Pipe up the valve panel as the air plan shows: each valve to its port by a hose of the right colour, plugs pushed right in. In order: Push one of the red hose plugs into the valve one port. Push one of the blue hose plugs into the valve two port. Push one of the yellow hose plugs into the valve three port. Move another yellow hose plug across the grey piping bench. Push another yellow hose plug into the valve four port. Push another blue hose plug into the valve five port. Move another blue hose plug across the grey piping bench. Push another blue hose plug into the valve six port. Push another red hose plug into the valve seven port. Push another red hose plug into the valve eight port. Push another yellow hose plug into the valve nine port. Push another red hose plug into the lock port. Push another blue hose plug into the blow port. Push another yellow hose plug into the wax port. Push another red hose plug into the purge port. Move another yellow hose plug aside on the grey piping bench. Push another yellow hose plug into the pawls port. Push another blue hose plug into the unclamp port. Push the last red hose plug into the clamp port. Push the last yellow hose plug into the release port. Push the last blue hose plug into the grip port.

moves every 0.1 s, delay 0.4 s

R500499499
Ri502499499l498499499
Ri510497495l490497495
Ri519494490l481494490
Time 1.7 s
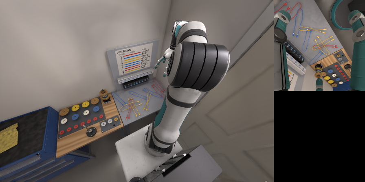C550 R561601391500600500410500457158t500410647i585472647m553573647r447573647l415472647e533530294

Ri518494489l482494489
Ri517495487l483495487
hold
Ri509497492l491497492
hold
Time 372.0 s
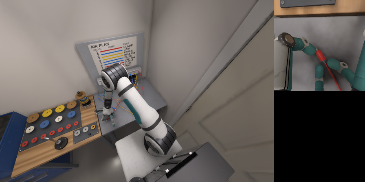C550 R429715344480592466546540579033t500475633i612464629m514520632r485520632l387464629e477569330

Rr501501501
hold
Rt500502500m500499501r501500501
Rt500506500m498496501r503497501
Rt500509500m496494501r505494501
Rt500510500m494492500r507492500
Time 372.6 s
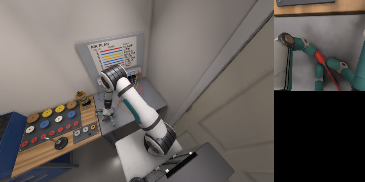C550 R429716344480592466547539579032t500475633i612464629m514519632r485519632l387464629e476569331

Rt500501499m499499499r502499499
Rt500501498i497500503m498498498r502499498l504501503
Ri495501504m498499497r502499497l506502505
R502499500t500503498i494502505m497498498l506502505
Rt500502499i494502505l506502505
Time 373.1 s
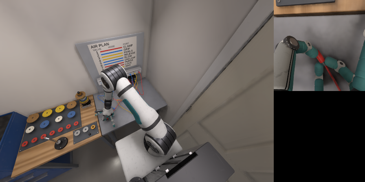C550 R429716344480592466546539579016t500485633i612464629m510513633r490513633l387464629e476569331

Ri494502505l506502505
R501500500i494502505l506502504
Ri494502504l506502504
R501500499i494502504l507502504
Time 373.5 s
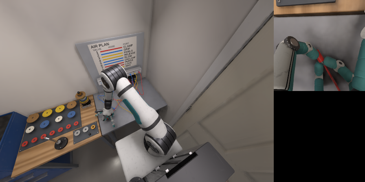C550 R429716344480592466546540579016t500485631i608465633m510512632r490513632l392465633e476569331

Rl506502504
R501499499i495502503l505501503
R501497499l503501502
R501493499
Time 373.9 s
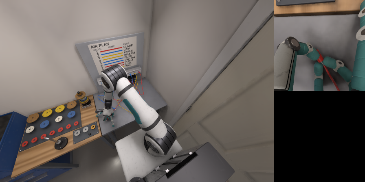C550 R429717344480592466546540579014t500486630i600467639m510512631r489512631l400468639e476569331

R501490500i498501501
R502488500
R502485500
R501482500
